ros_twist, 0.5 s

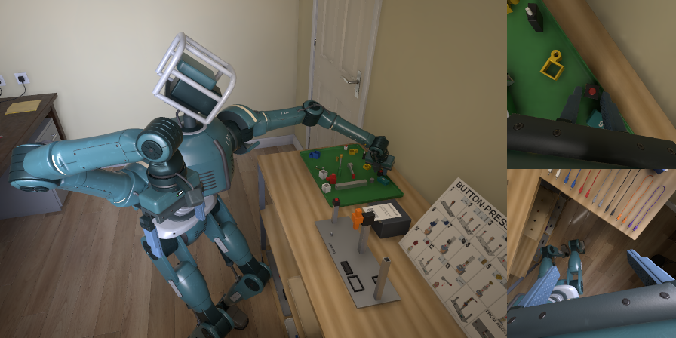R 328 -351 437, 0 0 -100, 0 -100 0, 110. L 471 680 33, 2 50 -87, 100 -2 1, 31. Base. Camera 748 -670 916, -49 67 -56, 82 57 -4

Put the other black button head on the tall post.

right_twist: {linear: {x: 0.000, y: 0.000, z: 0.000}, angular: {x: 0.00, y: 0.00, z: 0.00}}
right_gripper: {position: 0.110}
left_twist: {linear: {x: -0.001, y: 0.006, z: -0.008}, angular: {x: 0.00, y: 0.00, z: 0.00}}
left_gripper: {position: 0.000}
cmd_vel: {linear: {x: 0.000, y: 0.000}, angular: {z: 0.000}}
